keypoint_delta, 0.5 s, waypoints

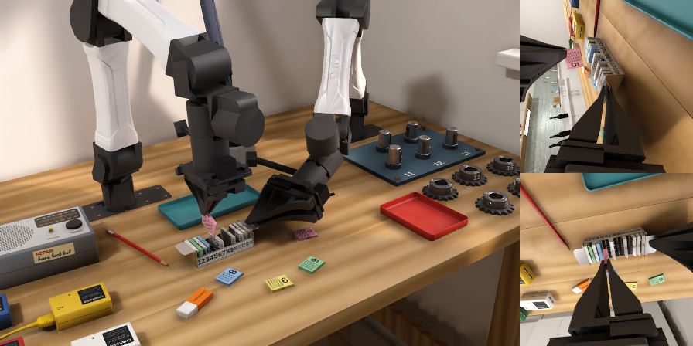R -104 463 828, 5 100 -4, 82 -1 57, 5. L -28 516 874, -60 40 -70, 28 92 29, 6. Camera 1347, -1 44 90, 100 3 0

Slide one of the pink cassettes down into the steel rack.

R499503501502500501494501495 L500500500499496499501504501
